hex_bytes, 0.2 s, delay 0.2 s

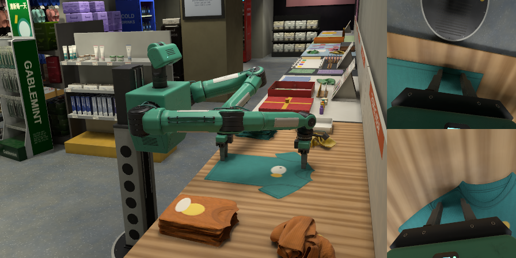R 475 712 1664, 1 100 -1, -35 0 -94, 45. L 117 712 1798, 0 100 1, 35 -1 94, 45. Base. Camera 727, -1 30 95, 100 5 0

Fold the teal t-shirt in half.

800800800800800800C438007FF8007E47FF800AFB800800800
